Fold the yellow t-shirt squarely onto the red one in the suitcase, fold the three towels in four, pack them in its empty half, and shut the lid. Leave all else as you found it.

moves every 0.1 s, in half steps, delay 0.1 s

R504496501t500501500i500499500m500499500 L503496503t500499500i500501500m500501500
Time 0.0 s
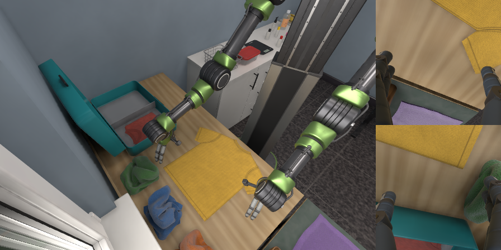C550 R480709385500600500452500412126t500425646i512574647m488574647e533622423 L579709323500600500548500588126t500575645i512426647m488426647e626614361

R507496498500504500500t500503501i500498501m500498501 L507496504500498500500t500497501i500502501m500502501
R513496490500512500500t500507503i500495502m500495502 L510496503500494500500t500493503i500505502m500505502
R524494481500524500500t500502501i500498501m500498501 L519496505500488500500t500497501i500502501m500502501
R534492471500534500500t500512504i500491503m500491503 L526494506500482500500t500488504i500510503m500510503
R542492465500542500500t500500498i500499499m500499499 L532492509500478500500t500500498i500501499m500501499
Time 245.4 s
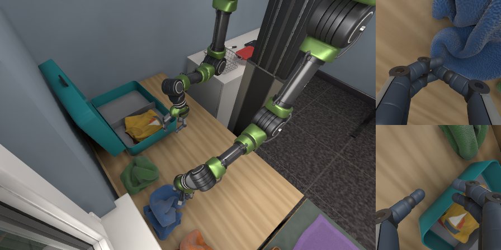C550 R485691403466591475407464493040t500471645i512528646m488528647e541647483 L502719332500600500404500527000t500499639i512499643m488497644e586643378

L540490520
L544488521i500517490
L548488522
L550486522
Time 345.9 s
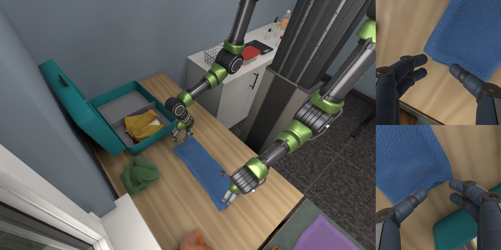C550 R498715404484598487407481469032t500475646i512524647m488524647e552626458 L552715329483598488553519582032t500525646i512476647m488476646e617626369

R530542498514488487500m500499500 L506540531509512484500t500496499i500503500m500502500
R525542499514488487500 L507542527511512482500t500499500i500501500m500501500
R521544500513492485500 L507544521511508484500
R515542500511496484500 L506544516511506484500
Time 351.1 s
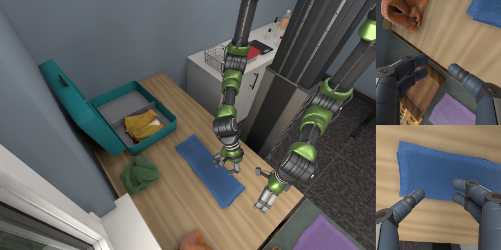C550 R549696350489599494426496567040t500471646i512528647m488528647e559626449 L575685310464584459544554572030t500524645i512477647m488477646e638626390

R553488432499534487500 L520470473490496507500
R546490442498526491500 L517474476492498506500
R532492461500516494500 L511482484
L506488493
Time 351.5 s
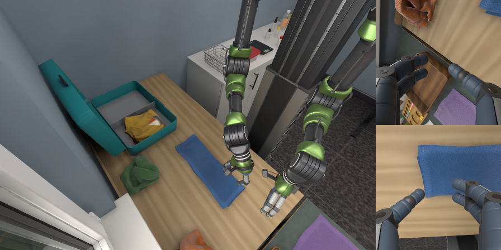C550 R557695340494600496438500578041t500471646i512528647m488528647e559624441 L578681305461581455541559570030t500524645i512477647m488477646e638626392

hold
L501496502498498499500
hold
hold
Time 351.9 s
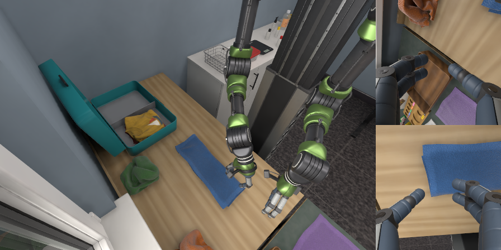C550 R558695339494600496439500579041t500471646i512528647m488528647e559624439 L578680305462580454541559569030t500524645i512477647m488477646e638626392

hold
hold
hold
R499500504 L499500504
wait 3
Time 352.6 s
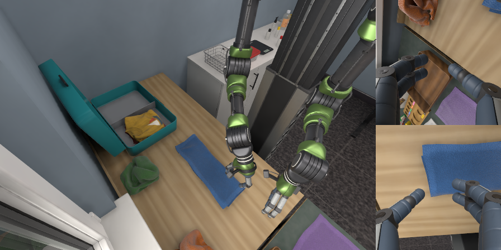C550 R558695339494600496439500579041t500471646i512528647m488528647e559624440 L578680305462580454541559569030t500524645i512477647m488477646e638626392

hold
R499502502 L499502502
R499514502e500516500 L499514502e500516500
R499532502e500534500 L499530502e500534500
R501550502e500550500 L501550502e500550500
R501566502e500556500 L501564502e500556500
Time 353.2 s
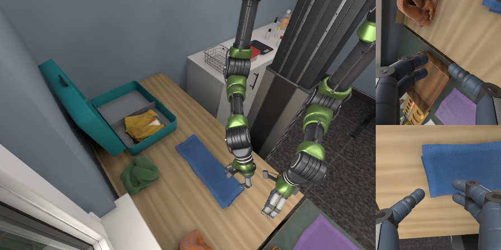C550 R557698339494600496439500579041t500471646i512528647m488528647e559627440 L578683305462580454541559569030t500524645i512477647m488477646e638630392

R501566502e501556498 L501566502e500558500
R501564502e500556500 L501564502e500558500
R499556502e500558500 L501556502e500558500
R499554502e500558500 L501556502e500558500
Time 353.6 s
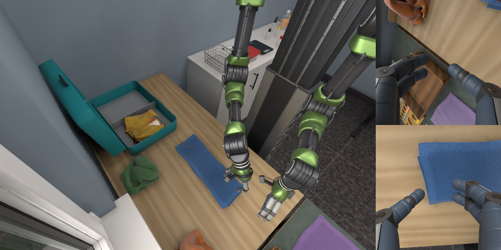C550 R558708339494600496439500579041t500471646i512528647m488528647e559636439 L578694305462580454541559569030t500524645i512477647m488477646e638639392

R499552502e499558502 L499552504e500558500
R501542502e501558504 L499542504e500558500
hold
R501510502
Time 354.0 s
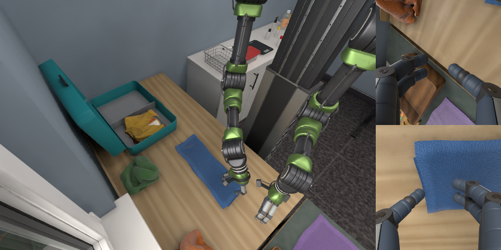C550 R557716339494600496439500579041t500471646i512528647m488528647e559645440 L578702305462580454541559569030t500524645i512477647m488477646e638648392

hold
hold
R501508504
R501516504502500499500
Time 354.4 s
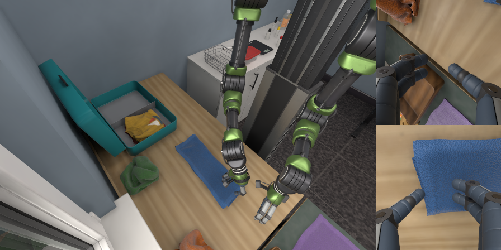C550 R558717339494600496439500579041t500471646i512528647m488528647e559646440 L578702305462580454541559569030t500524645i512477647m488477646e638648392

R500524506505502497500
R500528508507502496500
R502532509507502496500
R502536509507500496500
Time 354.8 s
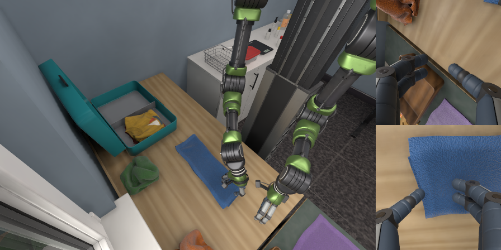C550 R558722340496600500439498580041t500471646i512528647m488528647e559645438 L578702305462580454541559569030t500524645i512477647m488477646e638648392

R502536507507500496500
R500534506
R500530506
R501526504500500500500
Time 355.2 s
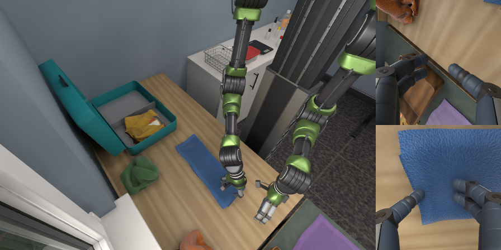C550 R558727341498600503439496579041t500471646i512528647m488528647e558645435 L578702305462580454541559569030t500524645i512477647m488477646e638648392

R501516502
Rt500499500
hold
Rt500498500
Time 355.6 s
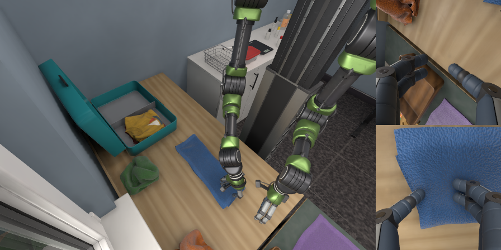C550 R558729341498600502439497579041t500471645i512529647m488529647e558644434 L578702305462580454541559569030t500524645i512477647m488477646e638648392

L500500500
Ri500500499
R499506504t500502500i500497500m500498500
R498506506t500508498i500493498m500493498
Rt500518495i500485497m500486497
R498506508t500528489i500477493m500478493
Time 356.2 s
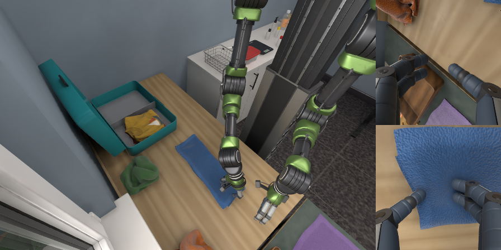C550 R558729341498600502439497579029t500478643i512524645m488524645e558644434 L578703305462580454541559569030t500524645i512477647m488477646e638648392

R498504508t500529486i500475491m500476491
Rt500519492i500481494m500481494
R498500506t500510498i500487497m500487497
R498500506t500504501i500492498m500492499
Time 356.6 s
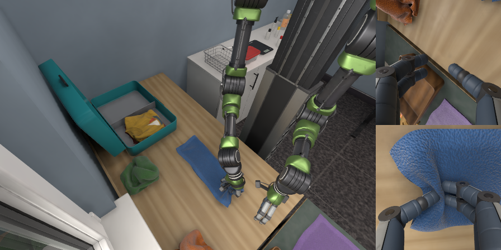C550 R557729341498600503439497579002t500494638i512513644m488513644e558644435 L578703305462580454541559569030t500524645i512477647m488477646e638648392

Rt500507499i500489497m500490497
R498502508t500505499i500491497m500491497
Rt500507498i500489496m500489496
R498504508m500490497
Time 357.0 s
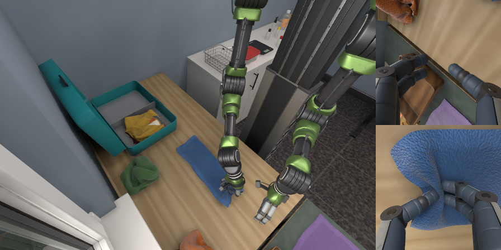C550 R557729342498600502439497580002t500493640i512512645m488512644e558645435 L578703305462580454541559569030t500524645i512477647m488477646e638648392

R498504508t500515492i500483492m500483493
R497504510t500517491i500481491m500482492
R495504509t500520489i500479490m500479490
R497504510i500479490
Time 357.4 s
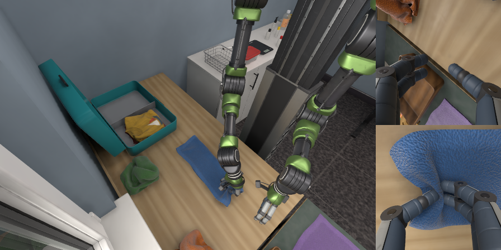C550 R557729342498600502439497580001t500493640i512511645m488511645e558645436 L578703305462580454541559569030t500524645i512477647m488477646e638648392

Rt500521488m500479490
Ri500479489
hold
hold
R498504508
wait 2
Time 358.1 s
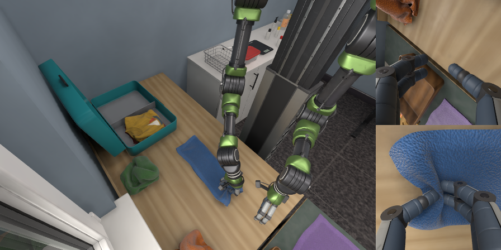C550 R556729342498600502439497580000t500493640i512511645m488511645e558645436 L578703305462580454541559569030t500524645i512477647m488477646e638648392

hold
hold
R497492510498500501500
R496478515496500501500
R492464521493500502500
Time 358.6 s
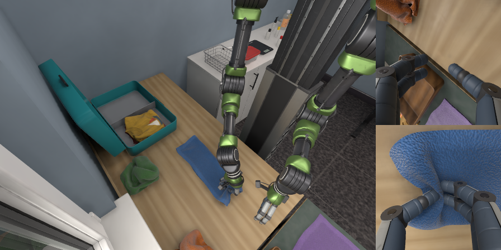C550 R556728343498600502439497580000t500494640i512511645m488511645e558645438 L578703305462580454541559569030t500524645i512477647m488477646e638648392

R489452522491500504500
R486446525488500507500
R484442527487500511500i500478489
R481442530488500513500
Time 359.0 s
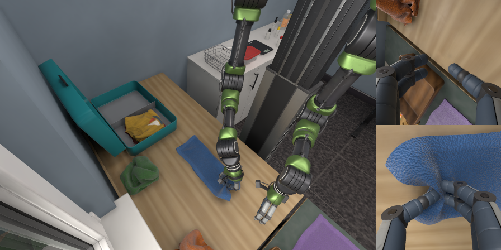C550 R554721347495600496439500580000t500494640i512511645m488511645e559648447 L578703305462580454541559569030t500524645i512477647m488477646e638648392

R480442532490500514500
R477444535490500514500
R477446537490500514500
R476450539490500514500
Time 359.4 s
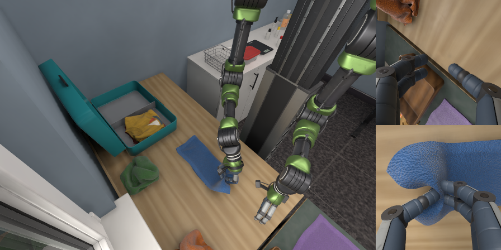C550 R550712351487599490440500580000t500494640i512511645m488511645e560649456 L578703305462580454541559569030t500524645i512477647m488477646e638648392

R476452541490500512500
R473456544492500512500m500479489
R470458546493500510500
R470462547493500510500
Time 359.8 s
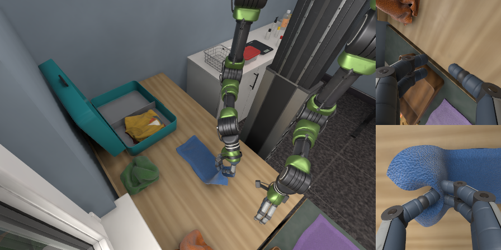C550 R546704358481597485439500580000t500494640i512511645m488511645e562650465 L578703305462580454541559569030t500524645i512477647m488477646e638648392

R470464547493500508500
R469468549493500508500
R467474551494500507500
R466482553493498502500
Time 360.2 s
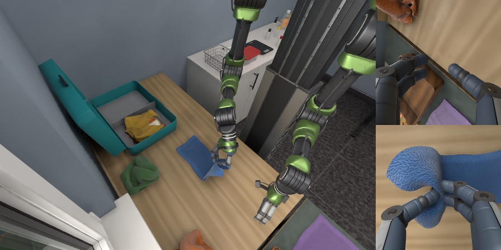C550 R540699365477595482439501580000t500494640i512511645m488511645e564649473 L578703305462580454541559569030t500524645i512477647m488477646e638648392

R464488554494498500500
R463494556494498498500
R461500555495500496500
R461504555493500496500
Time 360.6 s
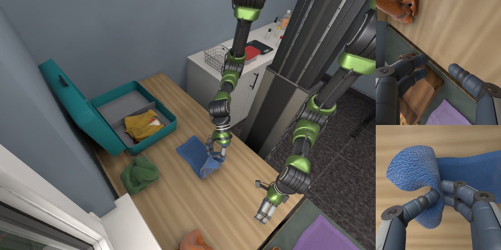C550 R534698373478595478439504579000t500494640i512511645m488511645e568649480 L578703305462580454541559569030t500524645i512477647m488477646e638648392

R463510556493500494500
R464516552496498493500
R467524551499498489500
R468532547501498488500
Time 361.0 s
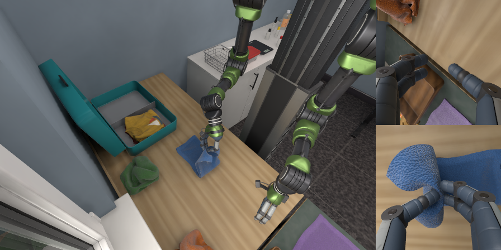C550 R528700382482595475439508578000t500494640i512511645m488511645e572648483 L578703305462580454541559569030t500524645i512477647m488477646e638648392

R468536547501498488500
R468540545501498488500
R469542543502498486500
R472546538503498484500
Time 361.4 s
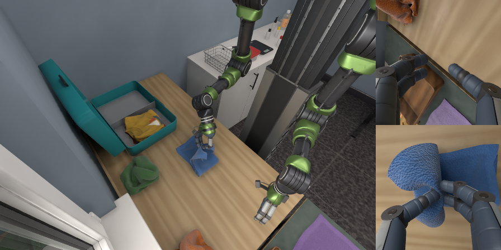C550 R523706389489596476438512578000t500494640i512511645m488511645e575648481 L578703305462580454541559569030t500524645i512477647m488477646e638648392

R475550535504498485500
R478552531505498483500
R480550527507500483500t500521488
R483546522506500485500
